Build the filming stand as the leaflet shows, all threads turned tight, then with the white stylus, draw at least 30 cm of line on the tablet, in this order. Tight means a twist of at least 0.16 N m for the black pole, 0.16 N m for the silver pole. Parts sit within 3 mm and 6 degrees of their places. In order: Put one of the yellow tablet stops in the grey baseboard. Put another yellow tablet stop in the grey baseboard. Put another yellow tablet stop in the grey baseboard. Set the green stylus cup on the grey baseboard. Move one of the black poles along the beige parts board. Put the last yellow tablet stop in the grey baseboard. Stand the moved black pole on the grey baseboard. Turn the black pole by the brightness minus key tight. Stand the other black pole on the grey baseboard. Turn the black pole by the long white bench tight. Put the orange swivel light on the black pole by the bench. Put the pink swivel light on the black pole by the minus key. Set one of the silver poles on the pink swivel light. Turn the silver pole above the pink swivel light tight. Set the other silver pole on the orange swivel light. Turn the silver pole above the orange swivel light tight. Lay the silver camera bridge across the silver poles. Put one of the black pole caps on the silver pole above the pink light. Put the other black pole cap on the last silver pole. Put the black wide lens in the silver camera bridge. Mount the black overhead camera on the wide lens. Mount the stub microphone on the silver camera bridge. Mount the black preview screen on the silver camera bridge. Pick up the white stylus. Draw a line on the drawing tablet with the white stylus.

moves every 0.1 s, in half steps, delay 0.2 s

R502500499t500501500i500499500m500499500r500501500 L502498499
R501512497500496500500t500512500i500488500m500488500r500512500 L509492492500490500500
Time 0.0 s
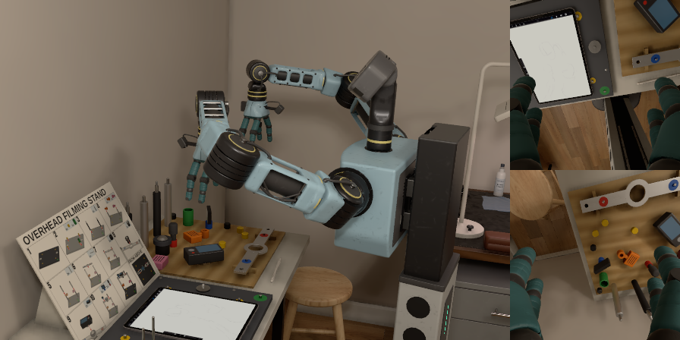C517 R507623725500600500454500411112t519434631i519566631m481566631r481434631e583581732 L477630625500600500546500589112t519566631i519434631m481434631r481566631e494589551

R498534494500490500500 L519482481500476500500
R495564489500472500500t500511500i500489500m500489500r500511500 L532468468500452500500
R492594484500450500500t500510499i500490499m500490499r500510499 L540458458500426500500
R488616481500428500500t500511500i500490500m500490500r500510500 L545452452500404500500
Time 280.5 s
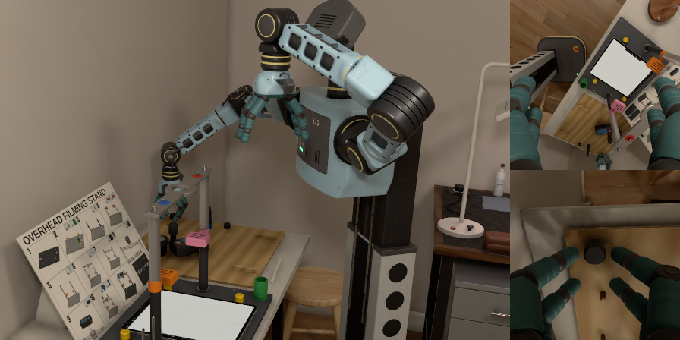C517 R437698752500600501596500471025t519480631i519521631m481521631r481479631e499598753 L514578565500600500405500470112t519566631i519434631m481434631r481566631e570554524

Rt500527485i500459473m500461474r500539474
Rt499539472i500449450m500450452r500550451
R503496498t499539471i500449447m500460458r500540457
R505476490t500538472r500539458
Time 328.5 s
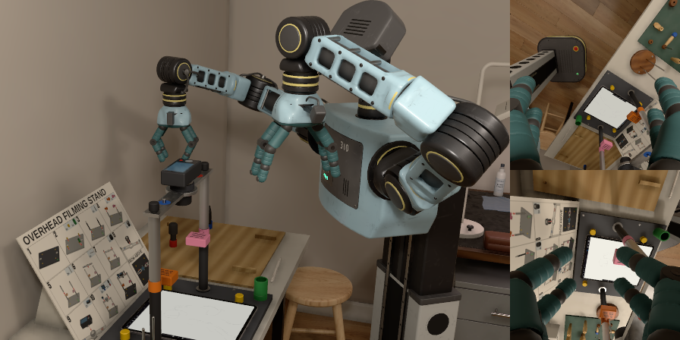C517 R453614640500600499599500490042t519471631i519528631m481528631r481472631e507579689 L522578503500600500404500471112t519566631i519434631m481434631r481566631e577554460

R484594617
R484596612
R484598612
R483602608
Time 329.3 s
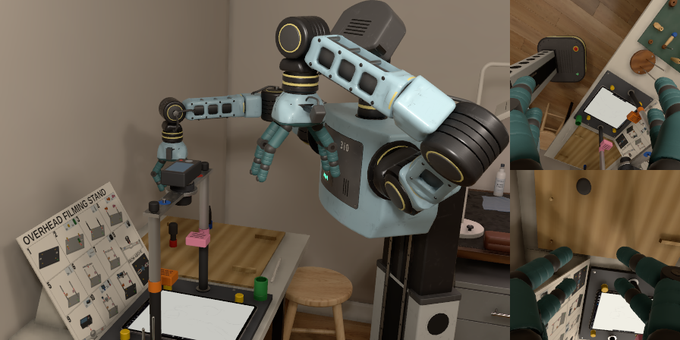C517 R448648679501600499599499490042t519471631i519529631m481529631r481471631e522588697 L522578503500600500404500471112t519566631i519434631m481434631r481566631e577554460

R491616565
R495600544
R497576525
R499544510
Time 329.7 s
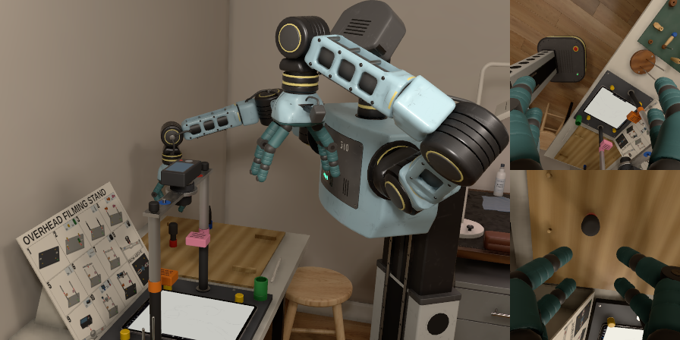C517 R446669693501600499599499490042t519471631i519529631m481529631r481471631e519590696 L521578503500600500404500471112t519566631i519434631m481434631r481566631e577554460

hold
hold
hold
hold
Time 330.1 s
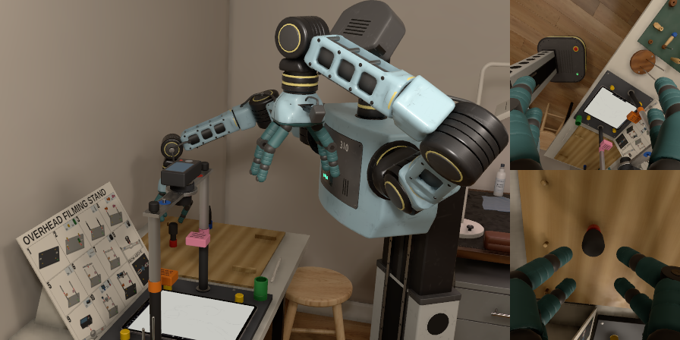C517 R445677695500600500599500490042t519471631i519529631m481529631r481471631e516591694 L521578503500600500404500471112t519566631i519434631m481434631r481566631e577553460

hold
hold
R501498497
hold
R502498496
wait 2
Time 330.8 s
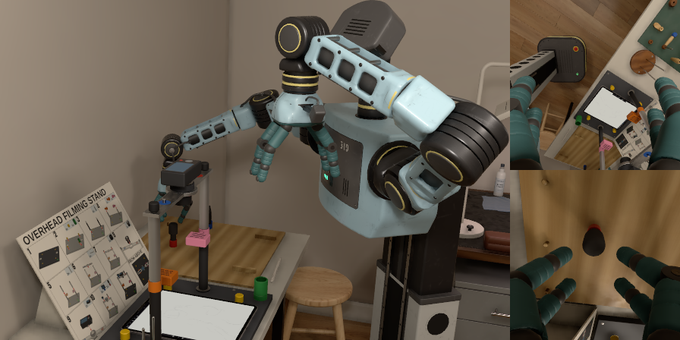C517 R445677695500600500599500490042t519471631i519529631m481529631r481471631e516591694 L521578503500600500404500471112t519566631i519434631m481434631r481566631e577553460

R502498499
hold
R501508497
R501528497500498500500
R501550497
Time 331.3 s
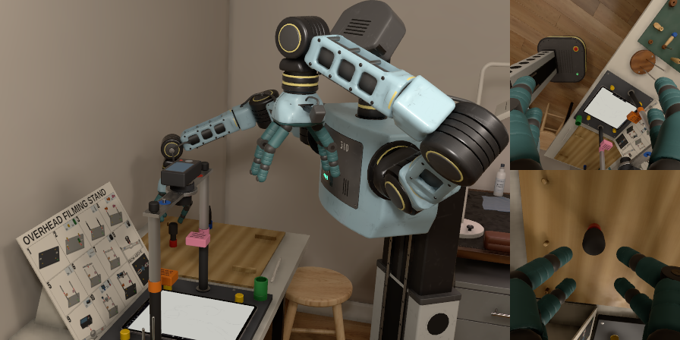C517 R445677694500600500599500490042t519471631i519529631m481529631r481471631e516591694 L521578503500600500404500471112t519566631i519434631m481434631r481566631e577553460

R501570497
R501572497
R502566499
R503544501
